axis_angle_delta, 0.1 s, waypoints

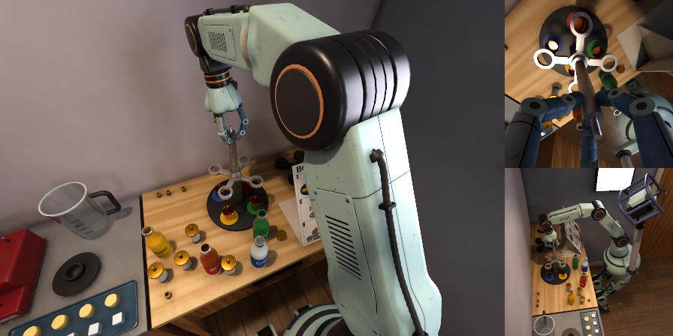R 499 54 340, -17 -7 -98, -90 -38 19, 16, tips 0 -15 146, 15 9 146, -13 8 146. Base. Camera 45 179 712, 63 -26 -73, -39 -92 0

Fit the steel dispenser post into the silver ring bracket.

position: 0.0 0.0 -0.1; rotation: 0.32 0.38 0.87 0.1; gripper: 0.1; thumb: 0.0 1.4 -0.8; index: -2.2 -0.8 -1.3; middle: 1.9 -1.2 -1.3
base: 0.0 0.0 0.0
